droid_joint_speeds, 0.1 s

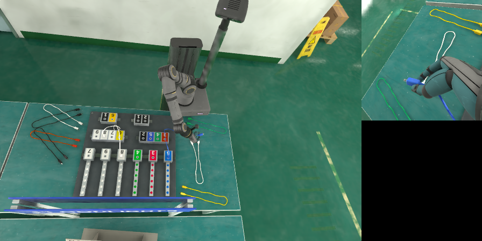R joints 78 39 69 122 4 48 7, 374 51 166, -52 69 -51, 78 13 -61, 2, tips 14 29 104, 14 50 105, 5 38 53. Torso joints 584. Base. Camera 863 -326 1366, -44 20 -88, 14 98 15

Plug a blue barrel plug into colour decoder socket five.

[0.04, -0.28, -0.21, -0.01, 0.03, 0.19, 0.38, 0.99, 0.000, 0.000, 0.000, 0.000, 0.000, 0.000, 0.000, 0.000, 0.000, 0.000, 0.000, 0.000, 0.00]
